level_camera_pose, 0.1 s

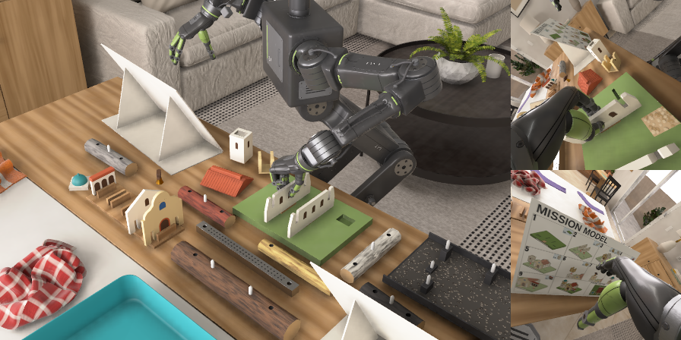R -190 778 1711, -1 100 1, -96 -1 -28, 96, tips 15 -12 123, 21 106 124, 4 106 125, -13 107 122, -28 104 102. L 82 954 1271, -6 100 0, 71 4 -70, 2, tips 16 -35 124, 23 -53 125, 6 -52 125, -10 -43 55, -22 -41 51. Base. Camera 1789, 0 57 82, 100 0 0
R452694678499600501404499472096t500500500i500500500m500500500r500500500l500500500 L521739568494600500571504430002t500500500i500500500m500500500r500500500l500500500 B500500500

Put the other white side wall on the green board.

L521741568495600500572504431000t503479492i498510496m499511495l501501500
